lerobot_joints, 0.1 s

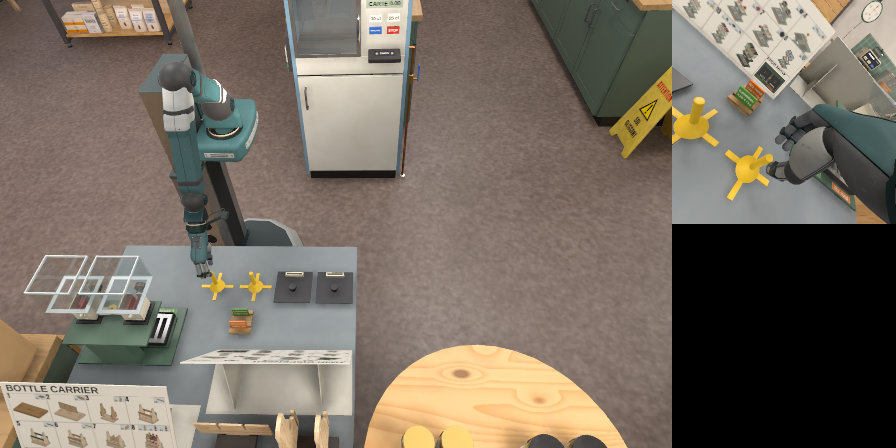R joints 87 37 120 -14 0, 100 -519 876, 0 0 -100, 4 -100 0, 29, tips 15 25 125, 24 69 125, 6 69 125. Torso joints 664. Base. Camera 655 -1303 2067, -10 64 -76, 99 9 -5
{"j1.pos": 87.2, "j2.pos": 37.0, "j3.pos": 120.0, "j4.pos": -13.8, "j5.pos": 0.2, "grip.pos": 30, "thumb_x.pos": 14.8, "thumb_y.pos": 25.1, "thumb_z.pos": 124.6, "index_x.pos": 23.8, "index_y.pos": 69.1, "index_z.pos": 125.1, "middle_x.pos": 6.4, "middle_y.pos": 68.8, "middle_z.pos": 125.1, "t1.pos": 663.9, "forward.pos": 0.0, "left.pos": 0.0, "turn_left.pos": 0.0}

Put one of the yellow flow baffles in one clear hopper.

{"j1.pos": 87.1, "j2.pos": 38.6, "j3.pos": 119.6, "j4.pos": -15.0, "j5.pos": 0.3, "grip.pos": 30, "thumb_x.pos": 14.9, "thumb_y.pos": 24.8, "thumb_z.pos": 123.9, "index_x.pos": 23.8, "index_y.pos": 69.3, "index_z.pos": 125.1, "middle_x.pos": 6.4, "middle_y.pos": 69.1, "middle_z.pos": 125.0, "t1.pos": 663.8, "forward.pos": 0.0, "left.pos": 0.0, "turn_left.pos": 0.0}
